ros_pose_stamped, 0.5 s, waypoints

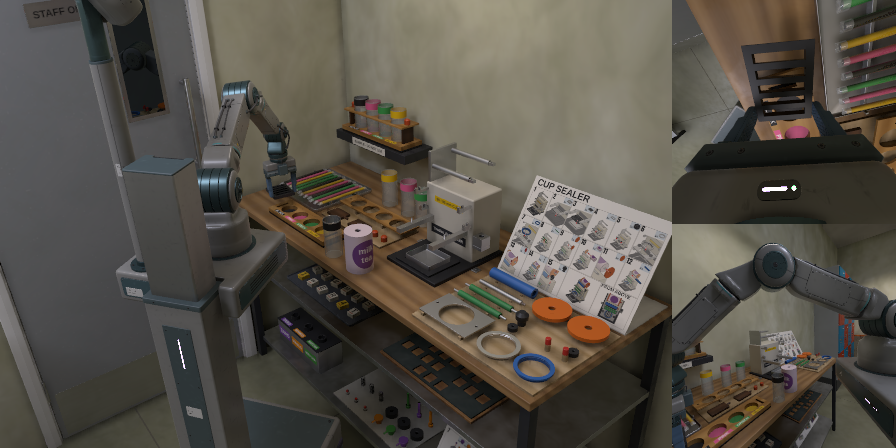R 684 133 847, -1 -2 -100, 70 -71 1, 79. Base. Camera -1213 -848 1785, 82 34 -46, 35 -94 -7
pose: {position: {x: 0.6838, y: 0.1326, z: 0.8473}, orientation: {x: 0.925, y: 0.380, z: -0.010, w: 0.008}}
gripper: {position: 0.0790}
base: {forward: 0.0000, left: 0.0000, turn_left: 0.000}

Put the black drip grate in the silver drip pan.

pose: {position: {x: 0.5998, y: -0.0464, z: 0.8862}, orientation: {x: 0.914, y: 0.405, z: -0.026, w: 0.014}}
gripper: {position: 0.0682}
